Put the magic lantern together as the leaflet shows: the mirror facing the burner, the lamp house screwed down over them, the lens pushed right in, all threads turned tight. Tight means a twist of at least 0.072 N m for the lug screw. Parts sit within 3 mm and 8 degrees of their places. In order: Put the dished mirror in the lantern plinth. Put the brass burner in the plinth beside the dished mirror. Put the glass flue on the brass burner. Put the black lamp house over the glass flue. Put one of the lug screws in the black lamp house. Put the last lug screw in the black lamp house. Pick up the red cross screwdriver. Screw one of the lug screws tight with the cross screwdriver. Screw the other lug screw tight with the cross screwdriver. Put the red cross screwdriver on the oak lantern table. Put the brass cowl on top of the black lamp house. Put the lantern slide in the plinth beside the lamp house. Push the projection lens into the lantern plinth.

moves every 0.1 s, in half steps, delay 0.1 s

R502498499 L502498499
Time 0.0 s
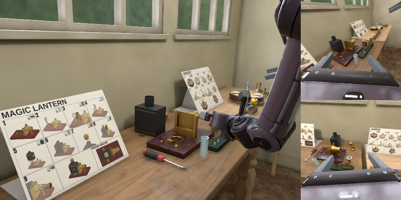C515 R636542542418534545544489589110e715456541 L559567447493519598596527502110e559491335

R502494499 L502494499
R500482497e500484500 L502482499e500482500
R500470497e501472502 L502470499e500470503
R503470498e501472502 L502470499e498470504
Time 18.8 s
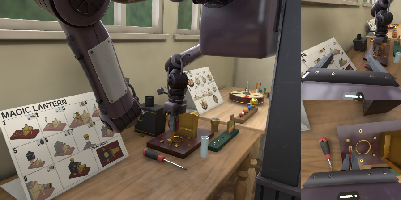C515 R526600505494600504559500581005e583503548 L479561453497519598596526497110e475485342

hold
R503506500
R503502500
R503498500
R503494500
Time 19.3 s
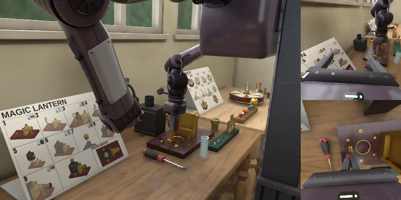C515 R526600505495600504559500581005e583503548 L479561453497519598596526497110e475485342

hold
hold
R503500500
R501504502
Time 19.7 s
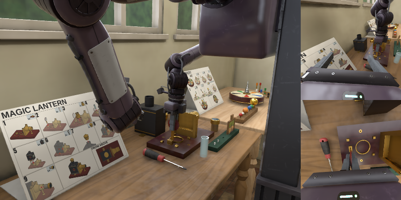C515 R526600505494600504559500581005e583503548 L479561453497519598596526497110e475485341

R501506502
R502506499
R502508499
R502510499
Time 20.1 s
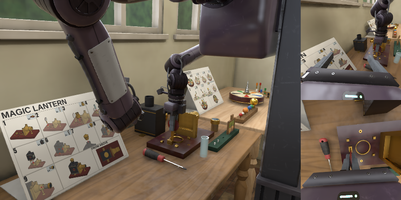C515 R526600506494600504559500581005e583503548 L479561453497519598596526497110e475485341

hold
R503512500
hold
hold
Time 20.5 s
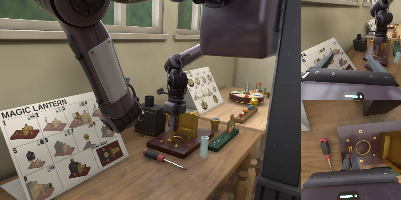C515 R526600506495600504559500581006e583503548 L479561453497519598596526497110e475485342

R504506499
R504502499
R503498498
R503494498
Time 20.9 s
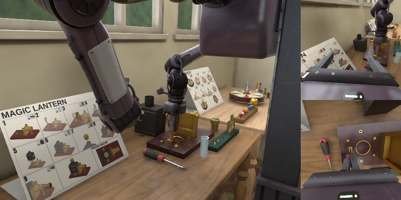C515 R526600506494600504559500581005e583503548 L479561453497519598596526497110e475485341

hold
hold
R502502499
R502506499
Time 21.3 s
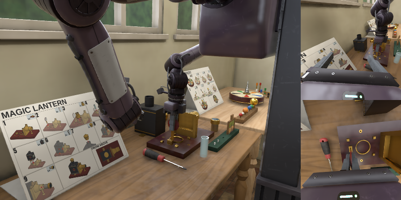C515 R526600505494600504559500581005e583503548 L479561453497519598596526497110e475485341

R503508500
R503510500
hold
hold
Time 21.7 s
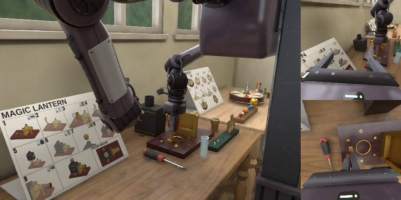C515 R526600505494600504559500581005e583503548 L479561453497519598596526497110e475485342

hold
R503506500
R504502502
R504498502
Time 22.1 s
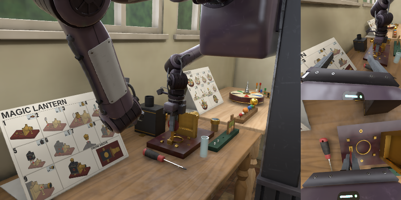C515 R526600505494600504559500581005e583503548 L479561453497519598596526497110e475485342

R502494503
hold
hold
R502502499
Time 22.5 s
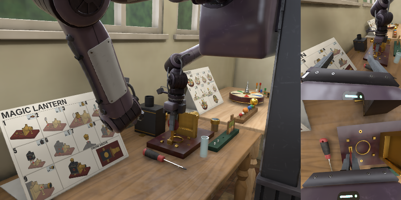C515 R526600506494600504559500581005e583503548 L479561453497519598596526497110e475485341

R502506499
R502508499
R503510500
hold
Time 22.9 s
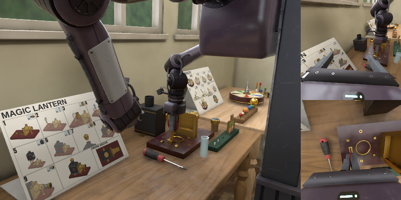C515 R526600505494600504559500581005e583503548 L479561453497519598596526497110e475485341

hold
hold
R503506500
R503502500
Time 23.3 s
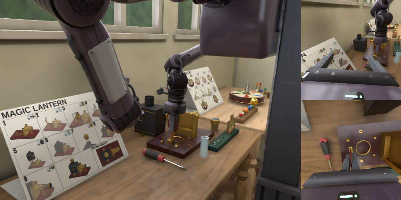C515 R526600505494600504559500581005e583503548 L479561453497519598596526497110e475485342

R504498499
R506494501
hold
hold
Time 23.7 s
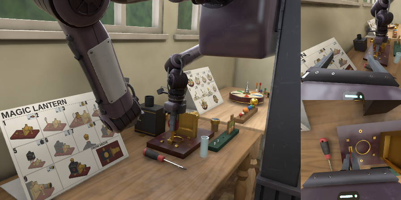C515 R526600506494600504559500581005e584503548 L479561453497519598596526497110e475485341

R502502499
R502506499
R502508499
R503510500
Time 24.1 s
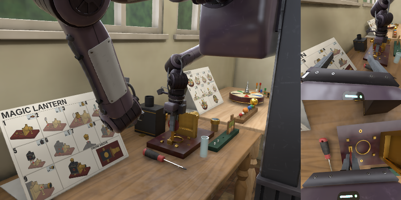C515 R526600505495600504559500581005e583503548 L479561453497519598596526497110e475485341

hold
hold
hold
R503506500
R503502500
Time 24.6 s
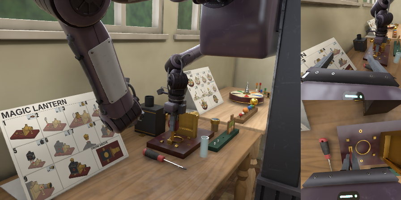C515 R526600505494600504558500581005e583503548 L479561453497519598596526497110e475485342

R501498502
R500494500
R500494500
hold
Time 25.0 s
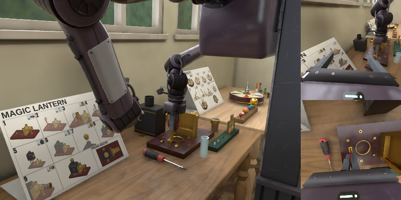C515 R526600506494600504559500581005e583503548 L479561453497519598596526497110e475485341

R502502499
R502506499
R503510500
R503510500
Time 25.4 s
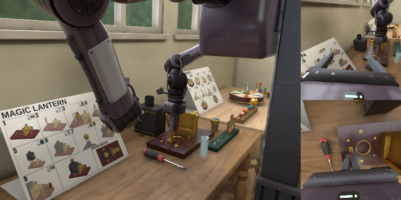C515 R526600505494600504559500581005e583504548 L479561453497519598596526497110e475485341

hold
hold
hold
R504506502
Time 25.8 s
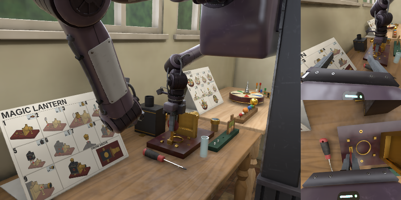C515 R526600505494600504559500581005e583504548 L479561453497519598596526497110e475485342

R504502502
R504498502
R504494502
hold
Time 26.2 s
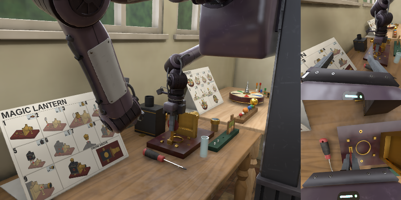C515 R526600506494600504559500581005e583504548 L479561453497519598596526497110e475485342

R503498500
R503502500
R503506500
R502508499
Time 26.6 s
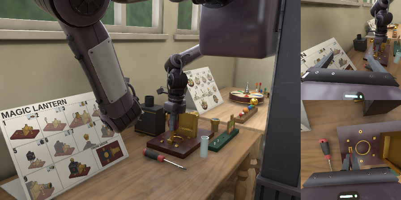C515 R526600506494600504559500581005e584503548 L479561453497519598596526497110e475485341

R502510499
hold
hold
hold
R503506500
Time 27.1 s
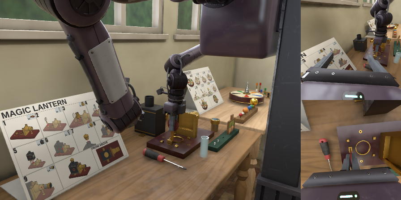C515 R526600506495600504559500581005e583504548 L479561453497519598596526497110e475485342

R503502500
R502498499
R502494499
hold
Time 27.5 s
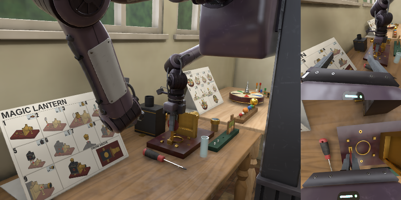C515 R526600506494600504559500581005e583504548 L479561453497519598596526497110e475485342

hold
R503502500
R503506500
R502508499
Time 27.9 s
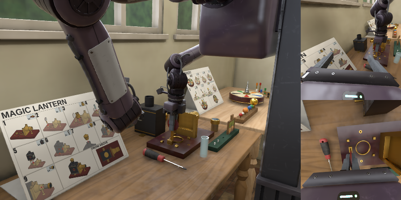C515 R526600506494600504559500581005e583504548 L479561453497519598596526497110e475485341

R502510499
hold
hold
hold
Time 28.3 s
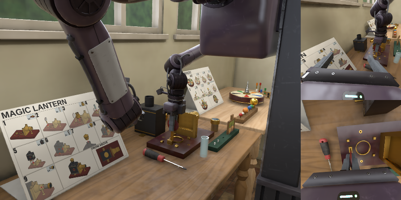C515 R526600506495600504559500581005e583504548 L480561452497519598596526497110e475485342

R503504500
R503498500
R503490500
R503482500
R502480499
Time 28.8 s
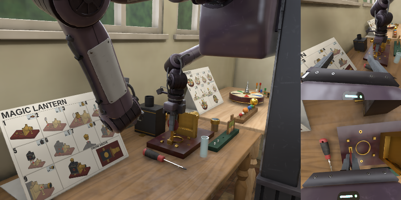C515 R526599506494600504559500581005e584503548 L479561453497519598596526497110e475485341

R503484498
hold
hold
hold
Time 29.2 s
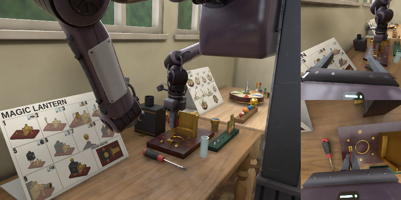C515 R526597506494600504559500581005e584502549 L479561453497519598596526497110e475485341

R500500500
R498502501
R498504504
R498504504499500498500
R497504502
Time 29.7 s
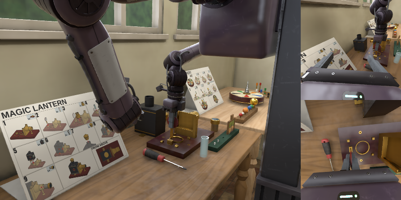C515 R525598506495600504559500581005e583503548 L479561453497519598596526497110e475485341

R497502502
R500502503
hold
hold
